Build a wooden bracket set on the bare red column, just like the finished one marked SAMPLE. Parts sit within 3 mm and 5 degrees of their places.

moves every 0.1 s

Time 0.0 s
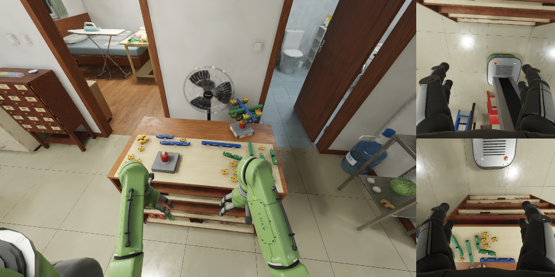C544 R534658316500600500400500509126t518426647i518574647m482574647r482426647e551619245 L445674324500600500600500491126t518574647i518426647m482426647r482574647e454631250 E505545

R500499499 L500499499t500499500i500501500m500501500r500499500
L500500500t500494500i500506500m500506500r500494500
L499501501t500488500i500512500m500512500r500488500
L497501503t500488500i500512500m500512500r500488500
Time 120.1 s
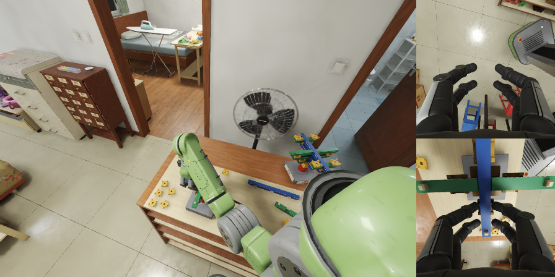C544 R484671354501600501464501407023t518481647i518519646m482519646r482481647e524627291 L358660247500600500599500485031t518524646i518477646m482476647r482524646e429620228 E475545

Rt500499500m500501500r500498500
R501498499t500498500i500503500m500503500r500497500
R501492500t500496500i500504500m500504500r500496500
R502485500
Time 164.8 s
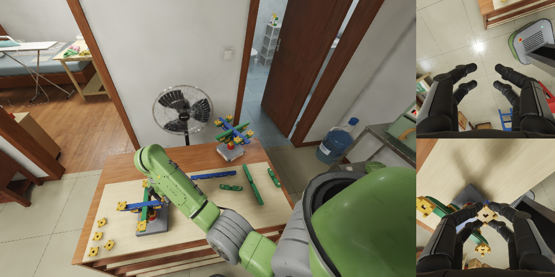C544 R459663332499600500585501448008t519489646i518513646m482511647r482487646e517621284 L358660247500600500599500485031t518524646i518477646m482476647r482524646e430621228 E475545

R502510500499500501500i501491496m501491496r501508496
R502510500i501491496m501491496r501508496
R502507500i501491496m501491496r501508496
R501503500501501500500i501492497m501492497r501509497
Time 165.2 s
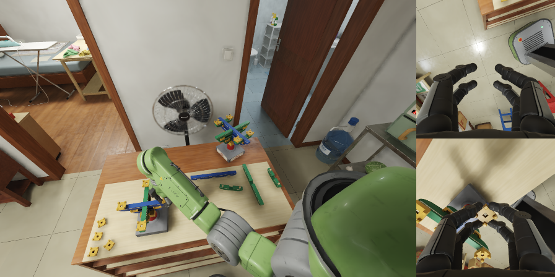C544 R459667332499600499585500448008t519488646i518513646m482511646r482487645e517623284 L358660247500600500599500485031t518524646i518477646m482476647r482524646e430620228 E475545

R501500499501503500500i501492497m501492497r501509497
R501499499500504501500i501492497m501492497r501509497
Ri501492497m501492497r501509497
R502500500500500500500i501492497m501492497r501509497
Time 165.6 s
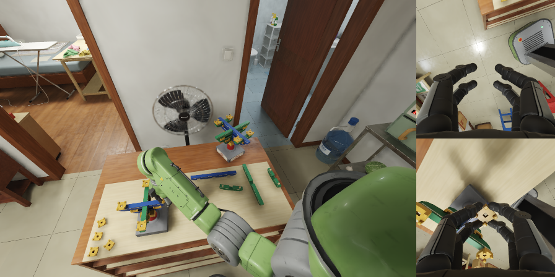C544 R459667332498600499583501445008t519488646i518513646m482511646r482487646e518624284 L358660247500600500599500485031t518524646i518477646m482476647r482524646e430621228 E475545

Ri501492497m502492497r501509497
Ri502492497m502492497r502509497
Ri502491497m502492497r502509497
Rt499503499i501496499m501496499r501504499
Rt500499500i500499500m500499500r500500499
Ri500501500m500501500r500499500
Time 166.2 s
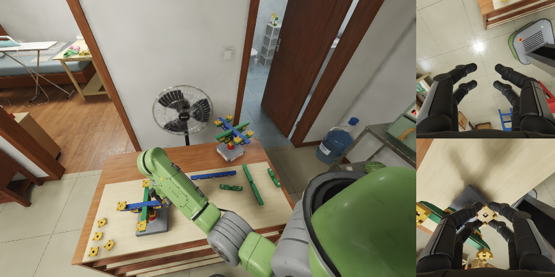C544 R459667332498600499584501445009t519488647i518513646m482512647r482487646e518624284 L358660247500600500599500485031t518524646i518477646m482476647r482524646e430621228 E475545

Rt500498500i500502500m500502500r500498500
Rt500498500i500502500m500502500r500498500
Rt500497500i500503500m500503500r500497500
Rt500493500i500507500m500508500r500493500
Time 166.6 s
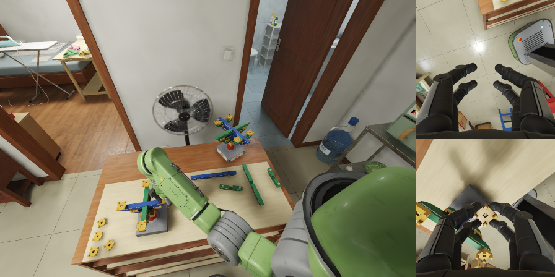C544 R459667332498600499584501445016t519484647i518516647m482515647r482484646e518624284 L358660247500600500599500485031t518524646i518477646m482476647r482524646e430620228 E475545

Ri500505500m500508499
Rt499496500m500505500r500497501
Rm500502500r500499500
R501495499t500497500i500503500m500503500r500497500
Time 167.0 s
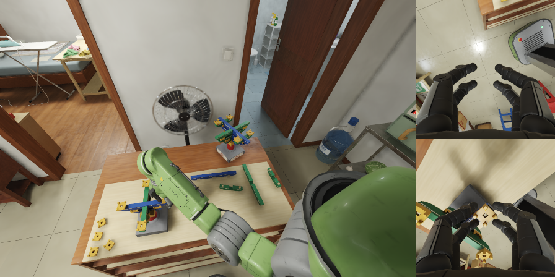C544 R459667332498600499584501445025t518479647i518520647m482521647r482479647e518624284 L358660247500600500599500485031t518524646i518477646m482476647r482524646e430620228 E475545

R501488499t500497500
R502483500i500503500
R504481500
R511482503500504500500
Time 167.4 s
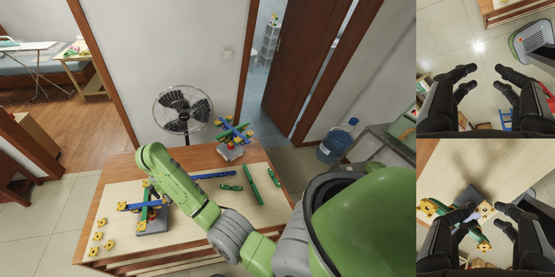C544 R460660332498600499583501445031t518476647i518523647m482523646r482476646e517620284 L358660247500600500599500485031t518524646i518477646m482476647r482524646e430621228 E475545

R521488507500509500500
R529494510500514500500t500502500i500498500m500499500r500501500e514493498 Le500501500
R532498511500517499500t500505498i500493498m500493498r500506498
R532500511500519499500t500502500i500498500m500498500r500502500
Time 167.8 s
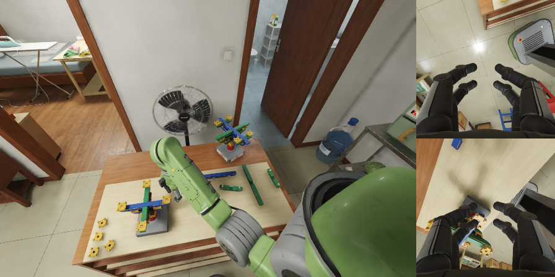C544 R472659336498600500569501428025t518479646i518520646m482521646r482479646e523619283 L358661247500600500599500485031t518524646i518477646m482476647r482524646e429622228 E475545

R531502511500519500500t500502499i500497499m500497499r500503499
R531503511500519500500t500505499i500494499m500494499r500506499
R531505511500519499500t500500501i500501501m500501501r500500501
R531507511500518499500t500499501i500502501
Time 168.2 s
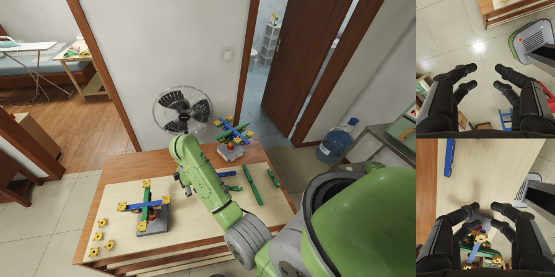C544 R485660341498600500546501411020t518481646i518518646m482518646r482481646e528621282 L358661247500600500599500485031t518524646i518477646m482476647r482524646e429622228 E475545

R531508510500518499500
R530509510500519499500
R529510510500519500500t500499500
R529511510500519500500
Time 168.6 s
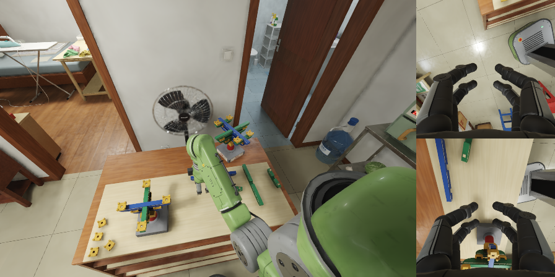C544 R496664345498600500522501403025t518479647i518520647m482521647r482479647e532625281 L358661247500600500599500485031t518524646i518477646m482476647r482524646e429622228 E475545

R529512510500519499500
R529513510500518499500
R528514510500518499500
R528515510501519500500
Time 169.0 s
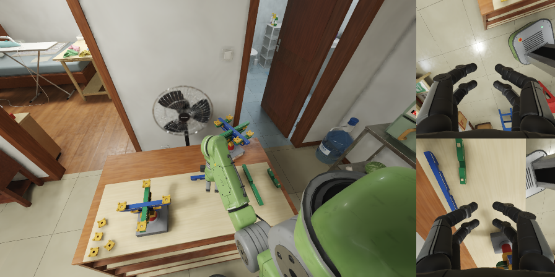C544 R509671350499600500491500400026t518479647i518521647m482521647r482479647e535629281 L358661247500600500599500485031t518524646i518477646m482476647r482524646e429622228 E475545

R527515510501519500500
R527515510500519499500
R527515510500519499500
R527516510500519500500
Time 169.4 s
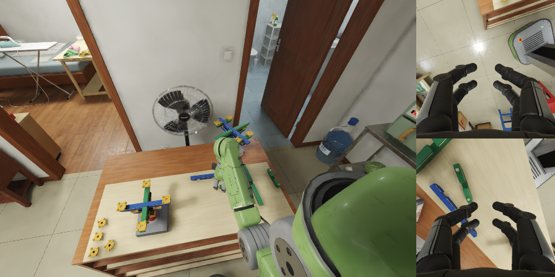C544 R519677354499600500466500406026t518479647i518521647m482521647r482479647e538633282 L358661247500600500599500485031t518524646i518477646m482476647r482524646e429622228 E475545

R527516511501518500500
R527516511501518499500
R526515510500519499500
R526514510500519500500
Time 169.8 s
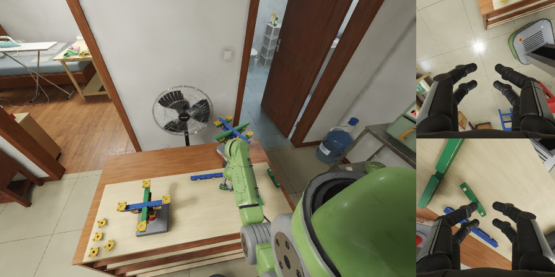C544 R531684359500600500441500419026t518479647i518521647m482521647r482479647e540637284 L358661247500600500599500485031t518524646i518477646m482476647r482524646e429622228 E475545

R527514511501519500500
R527514511501519499500
R527513511500519499500
R528512512500519500500
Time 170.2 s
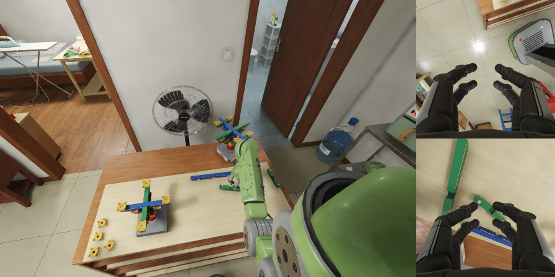C544 R544691365500600500419500442026t518479647i518521647m482521647r482479647e542639288 L358661247500600500599500485031t518524646i518477646m482476647r482524646e429622228 E475545

R528512512501518500500
R528511512501518499500
R528510512500519500500
R528510512500518500500
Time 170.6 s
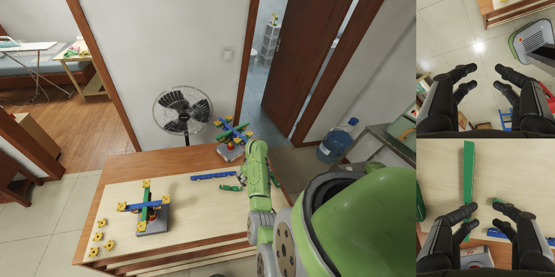C544 R556696370500600500406499467026t518479647i518521647m482521647r482479647e545639293 L358661247500600500599500485031t518524646i518477646m482476647r482524646e429622228 E475545

R527510512501515499500
R524509510501511499500
R518508507
R510505504
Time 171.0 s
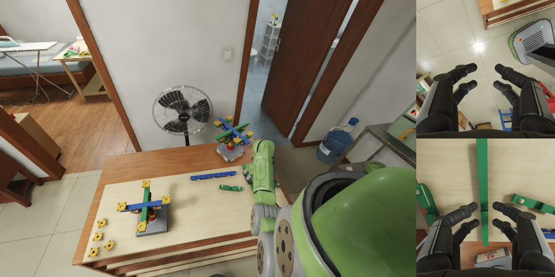C544 R565700374500600500402500479026t518479647i518521647m482521647r482479647e549638298 L358661247500600500599500485031t518524646i518477646m482476647r482524646e429622228 E475545

R504501501
hold
R500499499500500500500
hold
hold
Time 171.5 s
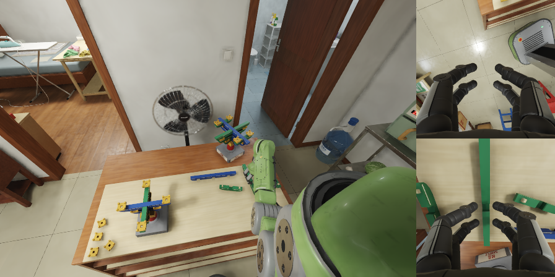C544 R565700375500600500402500479026t518479647i518521647m482521647r482479647e549638299 L358661247500600500599500485031t518524646i518477646m482476647r482524646e429622228 E475545

hold
R500505498e500508500
R500511498e500508499
R500515499
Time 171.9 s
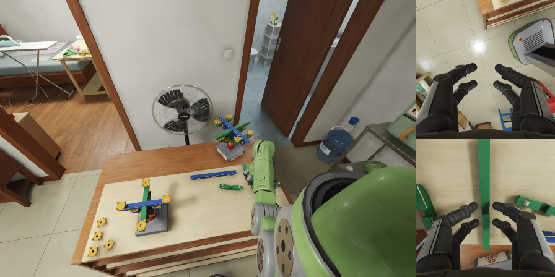C544 R565702375500600500402500479026t518479647i518521647m482521647r482479647e549638299 L358659247500600500599500485031t518524646i518477646m482476647r482524646e429621228 E475545

R500515500
R500513499
R501508499
R500504499
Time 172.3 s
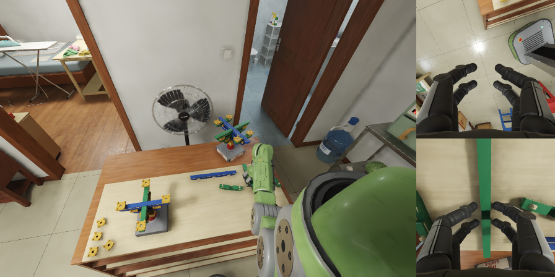C544 R565707375500600500402500479026t518479647i518521647m482521647r482479647e549639299 L358659247500600500599500485031t518524646i518477646m482476647r482524646e429621228 E475545

hold
hold
Rt500503500i500497500m500497500r500503500
Rt500505500i500495500m500495500r500505500
Rt500505500m500495500r500505500
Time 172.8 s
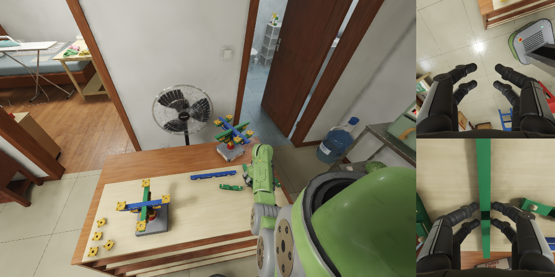C544 R565707375500600500402500479021t518481647i518519647m482519647r482481647e549639299 L358659247500600500599500485031t518524646i518477646m482476647r482524646e429621228 E475545

Rt500505500i500495500m500495500r500505500
Rt500505500i500495500m500495500r500505500
Rt500501500i500498500m500497500r500501500
Rt500505498i500492497m500492497r500508497
Rt500510495i500485493m500485493r500515493
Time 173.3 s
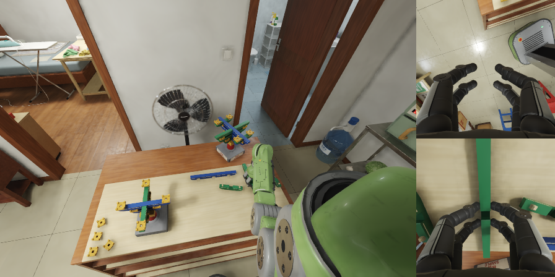C544 R565707375500600500402500479015t518484647i518515647m482515647r482484647e549639299 L358659247500600500599500485031t518524646i518477646m482476647r482524646e429621228 E475545

Rt500515493i500480490m500479490r500521490
R501499499i500481491m500480491
Rt500513494m500481491
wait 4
R500499499
hold
hold
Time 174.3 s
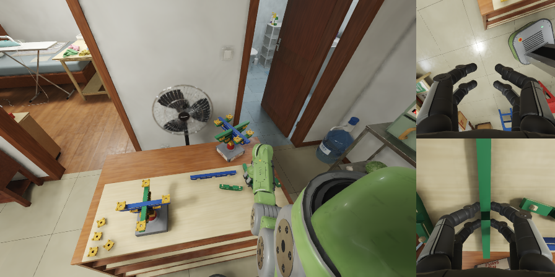C544 R565707375500600500402500479012t518486646i518514646m482514646r482486646e549639299 L358659247500600500599500485031t518524646i518477646m482476647r482524646e429621228 E475545

R500492499
R499484499
R497480498
R492480496
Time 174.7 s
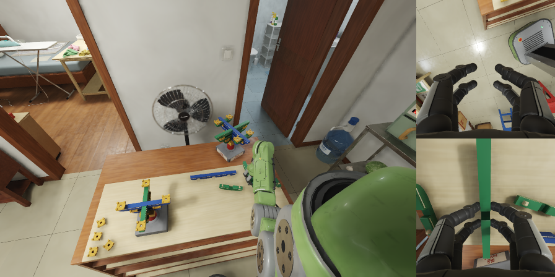C544 R564701374500600500402500479012t518486646i518514646m482514646r482486646e549638298 L358659247500600500599500485031t518524646i518477646m482476647r482524646e429621228 E475545

R479483492
R466485487
R456486483
R450485481
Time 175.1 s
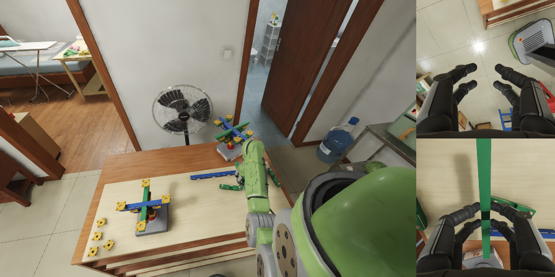C544 R548695369501600501402501479012t518486646i518514646m482514646r482486646e544640293 L358659247500600500599500485031t518524646i518477646m482476647r482524646e429621228 E475545

R449483481500501501500
R449481481
R451479481
R452477481499501501500
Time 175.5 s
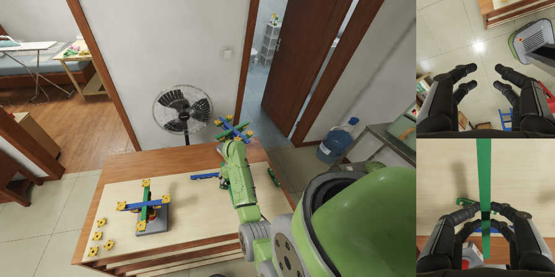C544 R527686361500600501402501480012t518486646i518514646m482514646r482486646e539640286 L358659247500600500599500485031t518524646i518477646m482476647r482524646e429621228 E475545

R452475481
R452474481
R453473482
R454472482499501501500
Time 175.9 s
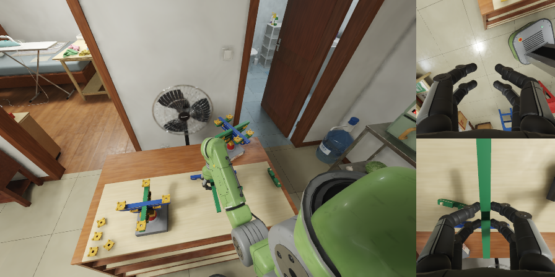C544 R506675353500600501402500481012t518486646i518514646m482514646r482486646e534637285 L358660247500600500599500485031t518524646i518477646m482476647r482524646e429621228 E475545

R454471482
R454471481
R454473481
R453475481
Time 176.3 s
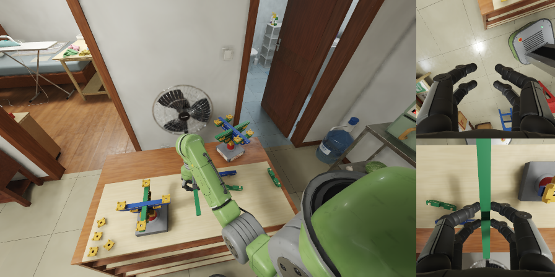C544 R488664346500600501402500482012t518486646i518514646m482514646r482486646e527630286 L358660247500600500599500485031t518524646i518477646m482476647r482524646e429621228 E475545

R452478481500501501500
R451481481
R449485480
R449489480499501501500
